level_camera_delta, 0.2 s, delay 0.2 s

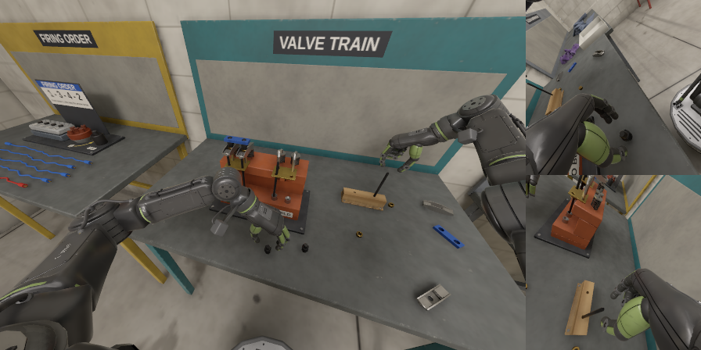R 429 351 465, 0 100 -1, -80 0 60, 21, tips 15 22 124, 15 72 126, 7 44 74, -10 40 66, -21 39 60. L 14 476 265, -1 100 0, -97 -1 22, 47, tips 15 -16 125, 23 -78 126, 7 -78 125, -10 -40 66, -22 -39 59. Base. Camera 535, 0 64 77, 100 0 0

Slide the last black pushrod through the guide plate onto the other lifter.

R500504499500500500499t500502500i500497500m500500500r500500500l500500500 L500500500500500500499t500501500i500500500m500501501r500500500l500500501 B500500500
